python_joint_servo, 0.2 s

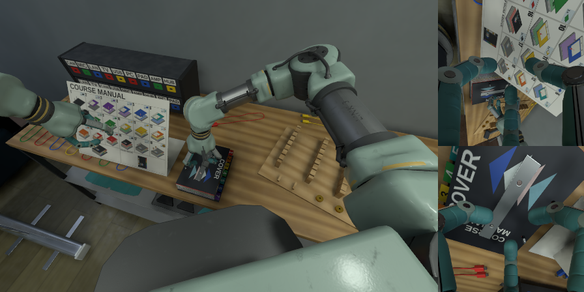R joints 91 17 -115 98 106 -73 43, 478 -37 88, 3 5 -100, 51 86 6, 46, tips 0 -31 133, 26 15 133, -27 15 132. L joints 83 58 -80 105 -115 80 36, 546 256 234, 30 -34 -89, 94 25 23, 40, tips 0 28 147, 24 -14 146, -24 -14 146. Torso joints 424. Base. Head -13 52. Camera 100 -14 652, 60 -14 -79, -23 -97 0
right.servo_j([1.589, 0.292, -2.008, 1.708, 1.848, -1.276, 0.757])
right.gripper.move(0.046)
right.move_thumb(0.000, -0.031, 0.133)
right.move_index(0.026, 0.015, 0.133)
right.move_middle(-0.027, 0.015, 0.132)
left.servo_j([1.442, 1.020, -1.394, 1.836, -2.007, 1.396, 0.623])
left.gripper.move(0.040)
left.move_thumb(0.000, 0.028, 0.147)
left.move_index(0.024, -0.014, 0.146)
left.move_middle(-0.024, -0.014, 0.146)
torso.move(0.424)
base.move(0.000, 0.000, 0.000)
head.move(-0.228, 0.909)

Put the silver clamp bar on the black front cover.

right.servo_j([1.607, 0.252, -2.021, 1.663, 1.929, -1.324, 0.745])
right.move_thumb(0.000, -0.032, 0.133)
right.move_middle(-0.026, 0.016, 0.132)
left.servo_j([1.442, 1.020, -1.394, 1.838, -2.008, 1.396, 0.625])
left.move_index(0.024, -0.014, 0.147)
left.move_middle(-0.024, -0.014, 0.147)
